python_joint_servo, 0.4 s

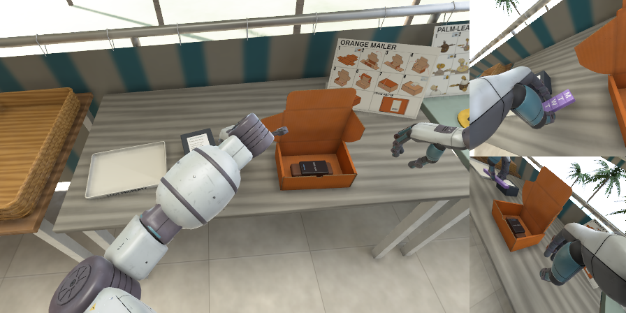R joints 34 50 -18 119 53 -64 3, 638 -254 933, 12 7 -99, 83 53 14, 31, tips 22 32 153, 30 84 154, 6 83 154. L joints 60 47 -49 112 24 -92 72, 708 265 913, 1 2 -100, -89 -45 -1, 30, tips 22 -34 152, 29 -83 155, 6 -84 154. Torso joints 504. Base. Camera 167 278 1590, 63 -1 -78, -7 -100 -4
right.servo_j([0.599, 0.869, -0.306, 2.085, 0.933, -1.117, 0.046])
right.gripper.move(0.031)
right.move_thumb(0.022, 0.032, 0.153)
right.move_index(0.030, 0.084, 0.154)
right.move_middle(0.006, 0.083, 0.154)
left.servo_j([1.039, 0.822, -0.848, 1.963, 0.413, -1.599, 1.257])
left.gripper.move(0.030)
left.move_thumb(0.022, -0.034, 0.152)
left.move_index(0.029, -0.083, 0.155)
left.move_middle(0.006, -0.084, 0.154)
torso.move(0.504)
base.move(0.000, 0.000, 0.000)

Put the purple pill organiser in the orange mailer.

left.servo_j([1.076, 0.749, -0.919, 1.995, 0.425, -1.552, 1.162])
left.gripper.move(0.015)
left.move_thumb(0.023, -0.042, 0.151)
left.move_index(0.029, -0.076, 0.153)
left.move_middle(0.006, -0.081, 0.153)
